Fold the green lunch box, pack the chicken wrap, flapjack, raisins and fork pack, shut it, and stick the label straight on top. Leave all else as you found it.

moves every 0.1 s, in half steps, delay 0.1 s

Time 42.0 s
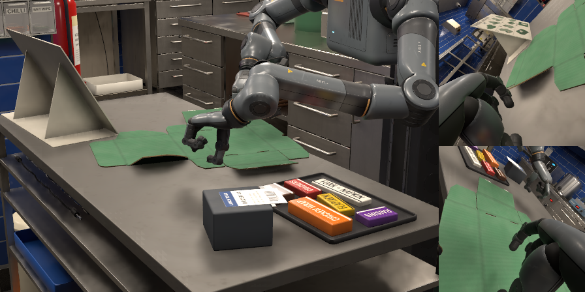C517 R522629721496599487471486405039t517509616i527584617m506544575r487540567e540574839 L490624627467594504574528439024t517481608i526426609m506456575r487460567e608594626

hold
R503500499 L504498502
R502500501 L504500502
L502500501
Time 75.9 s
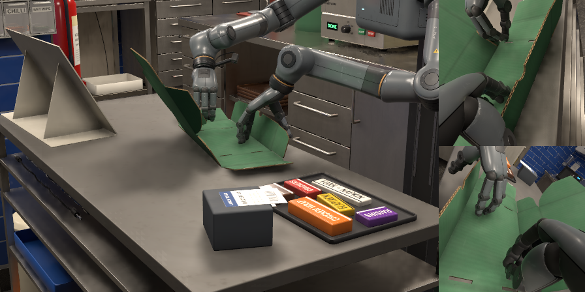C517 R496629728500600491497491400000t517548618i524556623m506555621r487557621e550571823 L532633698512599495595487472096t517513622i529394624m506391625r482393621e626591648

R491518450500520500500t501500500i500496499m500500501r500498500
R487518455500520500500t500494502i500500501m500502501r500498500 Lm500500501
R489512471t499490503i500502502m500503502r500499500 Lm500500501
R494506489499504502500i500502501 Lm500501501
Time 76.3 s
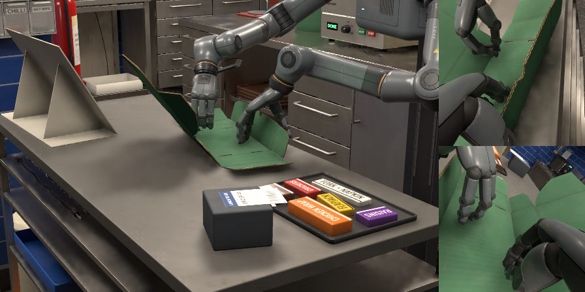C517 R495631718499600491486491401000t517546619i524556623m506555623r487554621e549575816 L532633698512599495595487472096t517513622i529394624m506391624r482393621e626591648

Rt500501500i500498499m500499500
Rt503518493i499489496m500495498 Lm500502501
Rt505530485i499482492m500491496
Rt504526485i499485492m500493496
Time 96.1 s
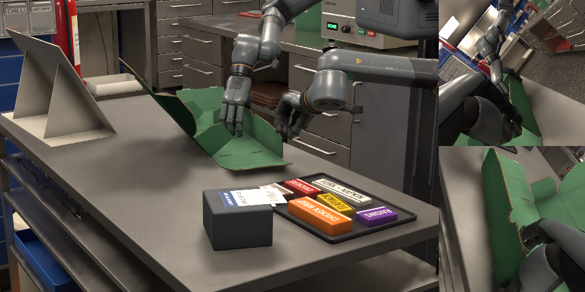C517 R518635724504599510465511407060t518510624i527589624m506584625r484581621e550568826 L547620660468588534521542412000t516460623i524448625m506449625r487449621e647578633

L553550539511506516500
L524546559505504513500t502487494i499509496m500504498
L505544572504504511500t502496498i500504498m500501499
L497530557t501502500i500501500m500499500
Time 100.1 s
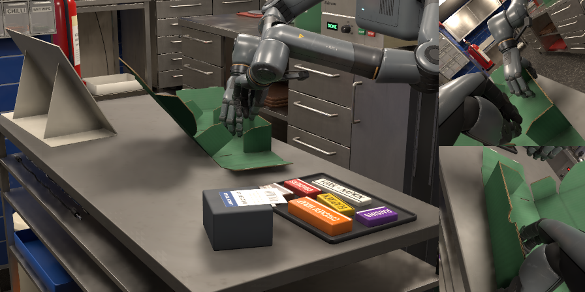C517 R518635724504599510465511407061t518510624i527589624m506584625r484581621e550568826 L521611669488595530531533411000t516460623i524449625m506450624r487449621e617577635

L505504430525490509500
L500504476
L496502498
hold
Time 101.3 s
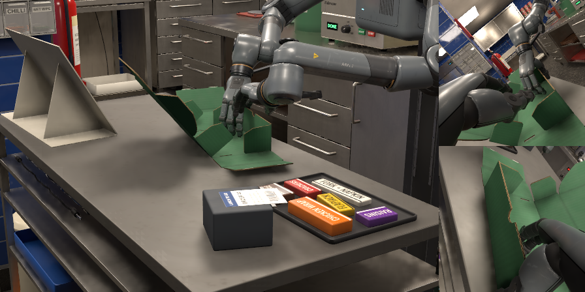C517 R518635724504599510465511407061t518510624i527589624m506584625r484581621e550568826 L522611657481588543534547419031t565429603i531378615m506385628r483402625e621578635

Lt489476479m500476481r497470479
Lt493491492i501496495m500490490r499489489
Lt498498498r499494494
L485516509502498496500t497498499
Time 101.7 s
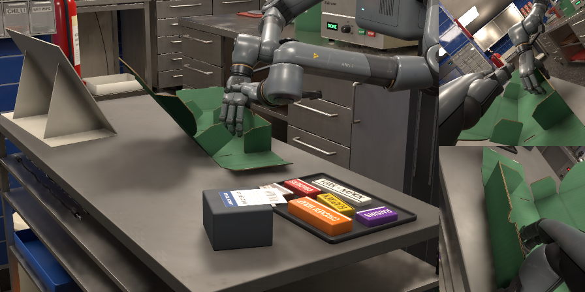C517 R518635724504599510465511407061t518510624i527589624m506584625r484581621e550568826 L522611657481588543534547419029t561399575i533358598m506348603r478358599e621578635

L462538527507494490500t499499499
L446554539509492484500t499499499r500499498
L441560544508492482500
L450558539506492485500t499500500
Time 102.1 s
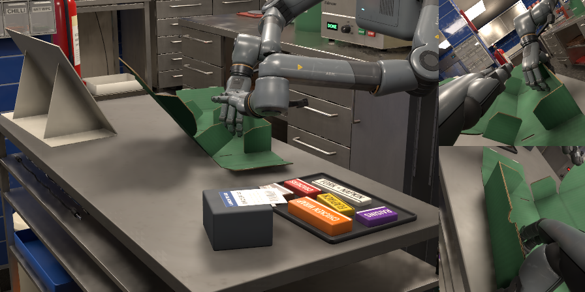C517 R518635724504599510465511407061t518510624i527589624m506584625r484581621e550568826 L514619663487587547541548422028t559397574i533357597m506347602r478356598e614580639

L461556529505494489500r500499498
L477550518502496495500t499500500
L493546512
L509538508
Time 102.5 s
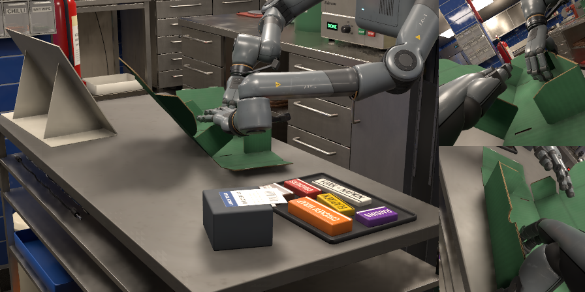C517 R518635724504599510465511407061t518510624i527589624m506584625r484581621e550568826 L508631670492587549548547426028t558397574i533357597m506347602r478358600e603580646

L524528510
L536524513
L539528515
L532530512
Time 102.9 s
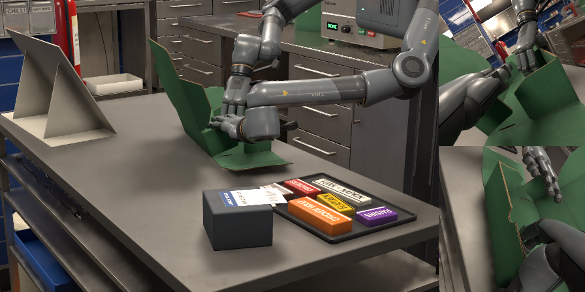C517 R518635724504599510465511407061t518510624i527590624m506584625r484581621e550568826 L513635672490587549547547426028t558397574i533357597m506347602r478357598e608584647

L522530510498500499500r500498497
L511528505499500502500
L503528499499500502500t501500500r500498497
L501528498497500501500
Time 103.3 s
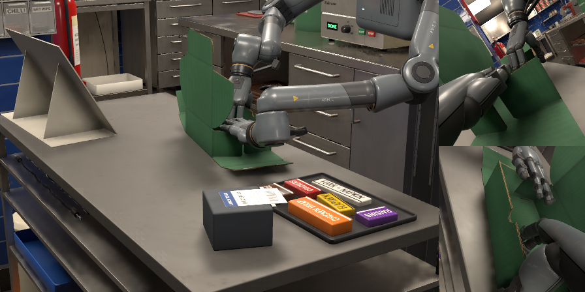C517 R518635724504599510465511407061t518510624i528590624m506584625r484581621e550568826 L517638674487586549546549426027t556396574i533357597m506347602r478356597e614587647

Rt499496500m500503500r499507500 Lr500499497
Ri500496501m500504500 Lr500499497
L503528499t503502501r500499496
Ri500495501 Lr500498495
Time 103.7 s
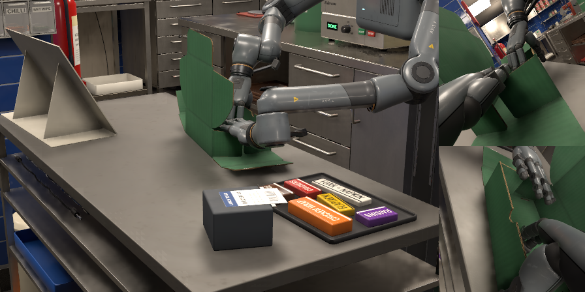C517 R518635724504599510465511407064t517508624i528590624m506586625r484586621e550568826 L516638674486586549545549426027t556396573i533357597m506347602r478355597e614587647

Rt500499500 Lt504502501r500498495
Ri499495500 Lt503502501r500501499
Ri499494500 Lt503502502r500501500
Lt504502502
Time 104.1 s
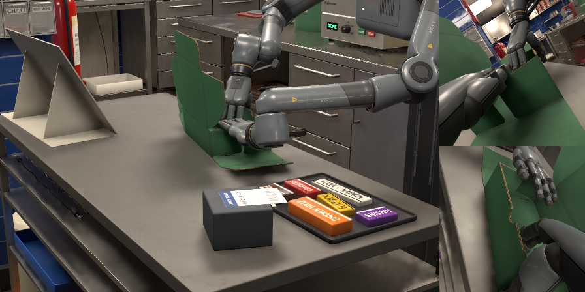C517 R518635724504599510465511407066t517506624i527589625m506587625r484587621e550568826 L516638674487586549546549426027t556396573i533357597m506347602r478354592e613587647

Lr500500501
Ri499493500
R500492504 Lt504502501r500501502
R500452504 Lt504502501r500501502
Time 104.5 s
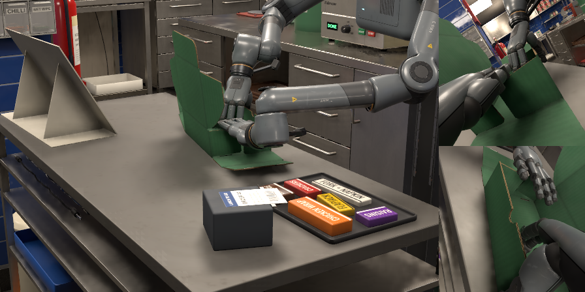C517 R518635724504599510465511407066t517506624i527588624m506588624r484587621e550568826 L516638674488586550546549426028t557396574i533357597m506347602r478354593e613587647

R498416499i500499500 Lr500501503
R499406497i500499500r500499500 Lt504502501r500501503
R494410504498496499500t500504500m500495500r500495500
R488418512492490499500
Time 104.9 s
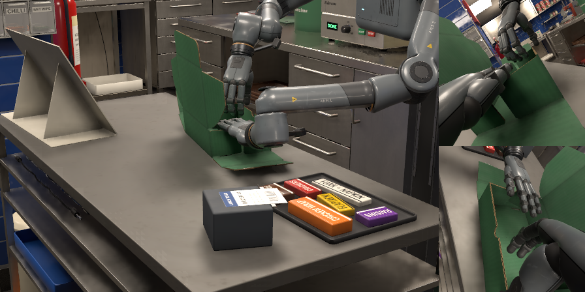C517 R518618725504599512465513407063t517506624i527583625m506588625r484587621e547562828 L516638674487586549546549426028t558397574i533357597m506347602r478354594e613587647

R476436529482478501500t500504500 Lr500502503
R464454547469466502500t500503500i500498500m500499500 Lt504502501r500503503
R456466561460460502500t501511500i500494500m500497500 Lr500503504
R449470565459458504500t500502500i500499500m500499500
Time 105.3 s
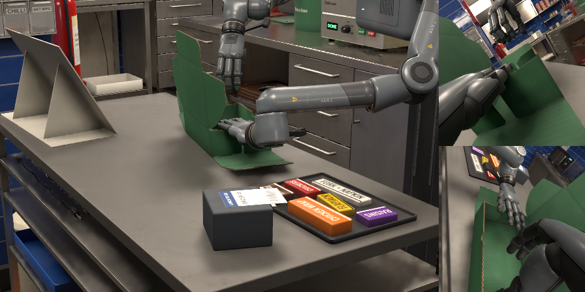C517 R514606731502600499480500402056t517510624i527582625m506583625r484583621e549552838 L516638674487586549546549426028t558397574i533357597m506347602r478355596e613587647

R447474566459460504500i500500501r500497500 Lr500502503
R446480568461462500500t500498500i500501500m500498500
R445490574464466497500m500498500r500498500 Lr500502502
R444504582469472495500
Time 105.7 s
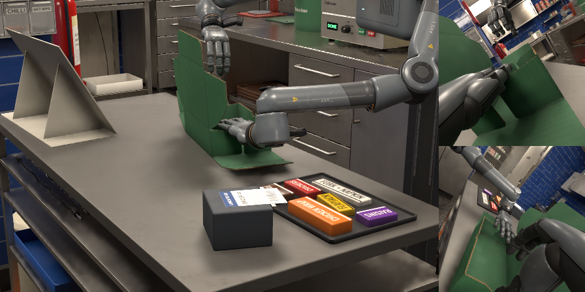C517 R503599746505594467512467406051t517513624i527580625m506581625r484580621e556549846 L516638674486586549545550426028t557397574i533357597m506347602r478356597e613587647

R444516587475476493500
R446524588479480493500
R453536586485486495500e481522470
R463552584491492496500e483514473
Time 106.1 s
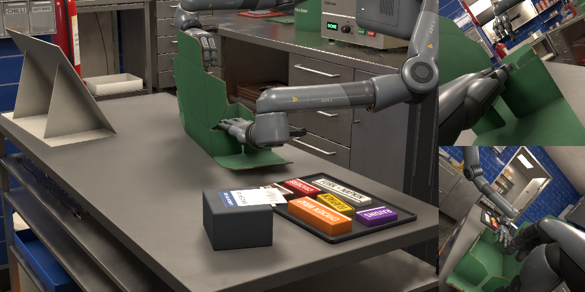C517 R492601765514586451525449417050t517513624i527580625m506580625r484580621e555557842 L516638674487586549546549426028t558397574i533357597m506347602r478356597e613587647

R476548564
R489528530
hold
R497504497
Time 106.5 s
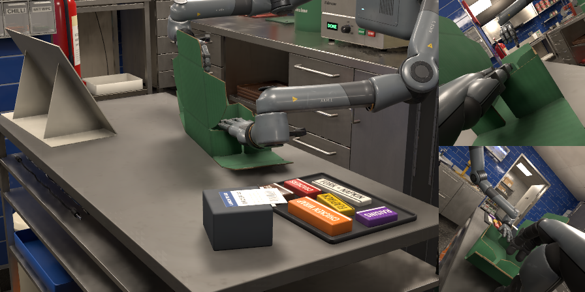C517 R489607776516585449526447420050t517513624i527579625m506580625r484580621e553559838 L516638674487586549546549426028t558397574i533357597m506347602r478356597e613587647

R496504498501500498500
Lr500501501
hold
R490520502500500500500t500495500i501505500m500505500r500505500
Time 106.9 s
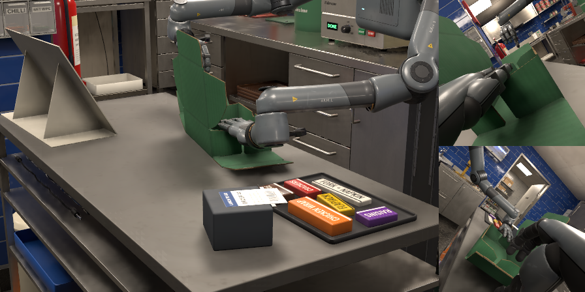C517 R489608776517585449526447419050t517513624i527579625m506580625r484580621e553560838 L516638674487586549546549426028t558397574i533357597m506347602r478356597e613587647

R481550513498500499500
R480570515 Lt505503500
R487572505496500498500
R495556487496500498500
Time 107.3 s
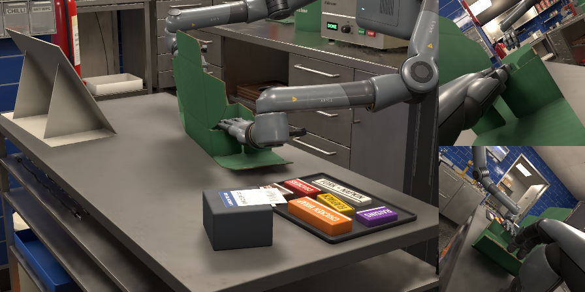C517 R486618778517584448526445420059t517509624i527584625m506585625r484585621e550563832 L516638674487586549546549426028t557396574i533357597m506347602r478356597e613587647

R504534467496500498500 Lt508503500r500501501
R511508450496500498500 Lt510504501
R516484439495500498500e513508515 Lr500501502
R517470431493500497500e512504516 Lt506503501r500502503
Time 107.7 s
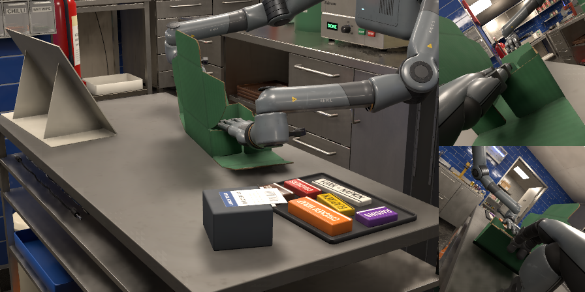C517 R487623772518582445525443422059t517509624i527584625m506585625r484585621e549567827 L516638674487586549546549426028t558397574i533357597m506347602r478356596e613587647

R519470423493500497500e511506509 Lt504502501r500502502
R517472418493500497500e506508501
R514478419491500496500e501510492 Lr500501502
R510490423491500496500 Lr500501502
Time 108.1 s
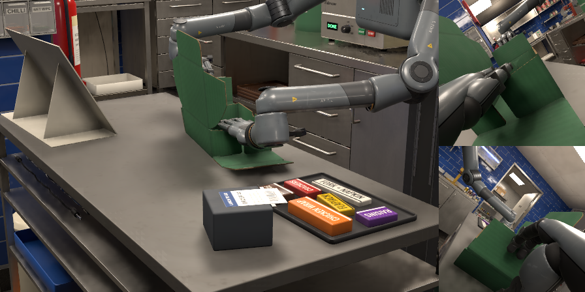C517 R492616757519578441524438426060t517509624i527584625m506585625r484585621e551568828 L516638674487586549546549426028t559397574i533357597m506347602r478356597e613586647

R504504427493500497500
R502516431493500497500i500501500 Lt504502501r500501501
R500518435493502497500
R503516444 Lr500501501
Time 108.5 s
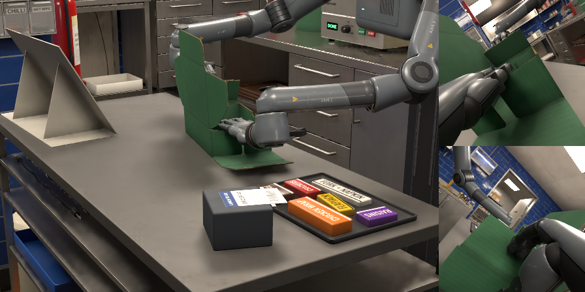C517 R494616741522574436523432430060t517509624i527584625m506585625r484585621e550572822 L516638674486586549546549426028t558397574i533357597m506347602r478355597e613587647

R503510458502500501500 Lt505503501
R503508469507500503500 Lt504502501r500502502
R502508475509500504500
R502508481507500503500m500502501 Lr500502502
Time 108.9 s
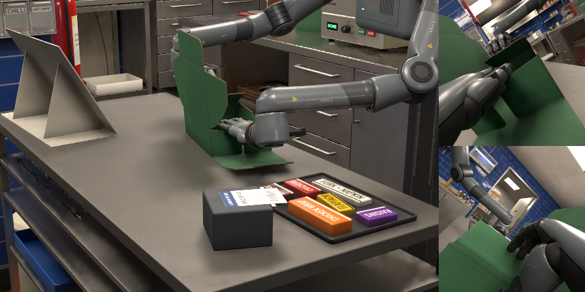C517 R495618732521574437523433429060t517508624i527585625m506584624r484585621e549574818 L516638674487586549546549426028t558397574i533357597m506347602r478356597e613587647

R499506487e497494503
R500504491503500499500m500502501
Rm500502500
R497504497
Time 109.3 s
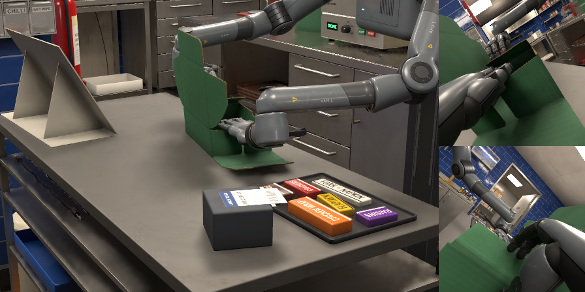C517 R496618730520576438524435428060t517508624i527585625m506585625r484585621e548573818 L516638674487586549546549426028t558397574i533357597m506347602r478357598e613587647

Lr500500501
hold
R497506497508500501500t500504500i500495500m500495500r500495500 Lr500501501
R499508493519500506500 Lr501503503
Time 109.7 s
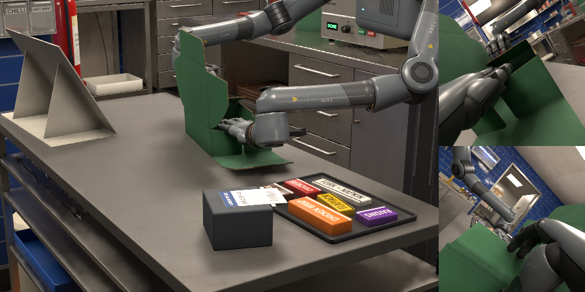C517 R496618730520576439524436427061t517508624i527585625m506586624r484585621e548573818 L516638674486586549545549426028t558397574i533357597m506347602r478354596e613587647

R497510492526500509500t500504500 Lt504503500r501505505
R497512492529500508500m500499500r500497500 Lr500500499
R496512494529500508500t500505500i500497500m500499500r500497500 Lr500498496
R496512494529502508500t500507500i500495500m500497500r500496500 Lt510504500r500496494
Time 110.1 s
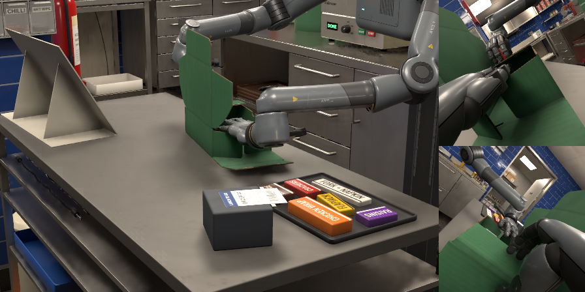C517 R496620729516586452527449418054t517512624i527581625m506584625r484580621e547569820 L516638674486586549546549426027t555396574i533357597m506347602r479360602e613587647

R496512494526502509500t500508499i500494500 Lt513505500r500496495
R497510497525500509500t500504499m500496500r500497500 Lt507502501r500497495
R496510498523500508500t500504499i500495499m500496499r500497500 Lt511504501r500497495
R496512498522500505500t500504500i500494500r500496500e486476496 Lt508504501r500498495
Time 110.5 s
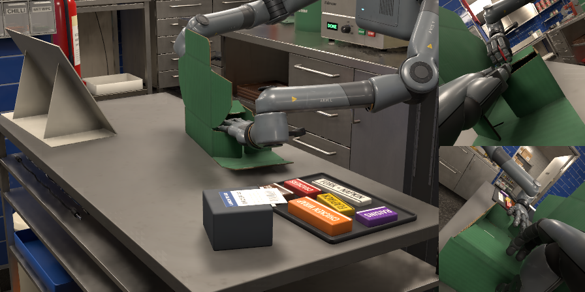C517 R496622729510595469529468410045t517518623i526578625m506581625r485576621e545565821 L516638674487586549546549426028t557397573i533357597m506347602r478358600e613587647

R496514498522500505500m500497500 Lt504502501r500498495
R496516498521500507500t500503500r500499500 Lt504502501r500501498
R496518498519500506500t500504499i500494499m500497500r500499500 Lt502502501r500500497
R496520498517500505500m500497500r500499500 Lt502502501
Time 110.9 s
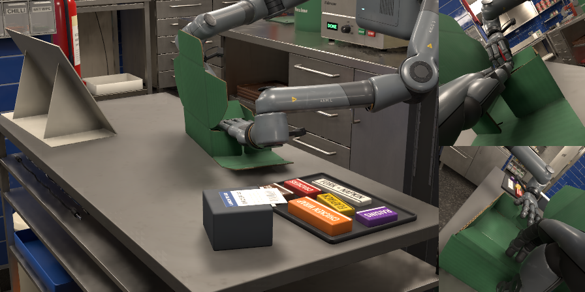C517 R496624729504599486530486406039t517521623i526575625m506578624r485573621e542561820 L516638674488586549546549426028t560397574i533357597m506347602r478356595e613586647

R496520498515500505500
R498522499514500504500t500502500 Lt505503501r500500502
R498526499510500502500t500502500i500497500m500498500r500499500 Lt506503501r500499502
R496528500505500502500t500502500i500496500 Lt507503501r500500503
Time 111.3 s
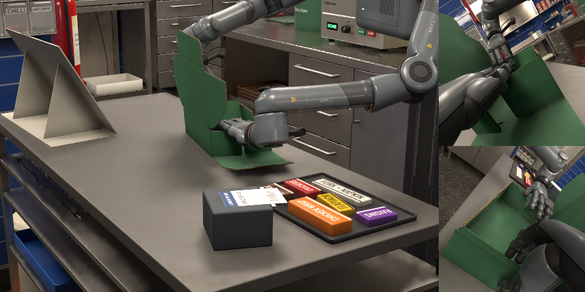C517 R496628730501600497531496405033t517524623i526572624m506575624r485572621e541560818 L516638674488586550547549426028t558397573i533357597m506347602r478356594e613586647

R497528501504500502500t500502500m500498500 Lt507504502
R497526501504500500500t500503500r500499500 Lt504503502
R497520501i500497500m500498500 Lt502502502r500501502
R495512502t500503500i500496500m500498500 Lr500501502
